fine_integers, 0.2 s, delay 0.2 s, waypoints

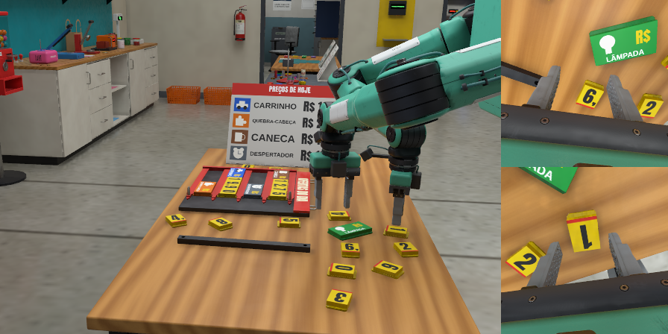R 337 15 910, 0 -1 -100, -31 -95 1, 58. L 505 51 952, 0 0 -100, -99 -13 0, 58. Base. Camera 683 1307 1403, 1 -96 -28, -100 -2 1
33706,1456,91047,30949,-4842,64,5829,50468,5060,95224,23620,-20681,-48,5830,0,0,0

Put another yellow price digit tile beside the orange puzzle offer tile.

33758,1325,87459,30916,-5071,127,5829,50021,5872,95127,23698,-20591,-59,5830,-79,68,4
